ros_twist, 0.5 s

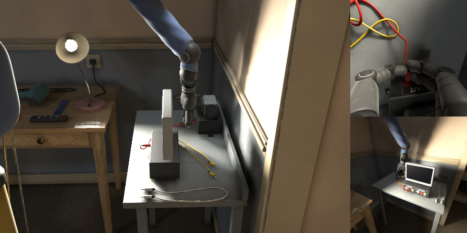R -146 -1005 35, 10 -15 -98, 60 -78 18, 1, tips 0 -15 158, 15 5 160, -15 13 160. Base. Camera -954 124 787, 55 -70 -46, -79 -62 0

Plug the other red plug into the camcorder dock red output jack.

twist: {linear: {x: -0.016, y: -0.016, z: -0.001}, angular: {x: -0.07, y: -0.06, z: 0.01}}
gripper: {position: 0.000}
thumb: {thumb_x: 0.000, thumb_y: 0.000, thumb_z: 0.000}
index: {index_x: 0.000, index_y: -0.002, index_z: 0.000}
middle: {middle_x: 0.000, middle_y: -0.003, middle_z: -0.001}
cmd_vel: {linear: {x: 0.000, y: 0.000}, angular: {z: 0.000}}
